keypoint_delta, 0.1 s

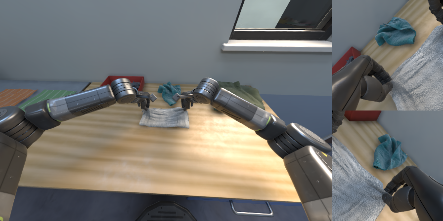R 98 421 430, -1 100 4, -23 -4 97, 0, tips 14 43 122, 16 59 126, 4 58 126, -12 50 122, -27 52 109. L -108 421 430, 1 100 4, -25 4 -97, 0, tips 15 -46 121, 17 -58 126, 3 -55 125, -12 -49 122, -28 -52 109. Base. Head 1 36. Camera 1270, 0 71 70, 100 0 0

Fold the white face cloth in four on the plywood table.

R500508505501500500503501491t505526486i504476490m501489495r500500500l500500500 L500507505500500495500501495t504476487i502521491m502509496 B500500500
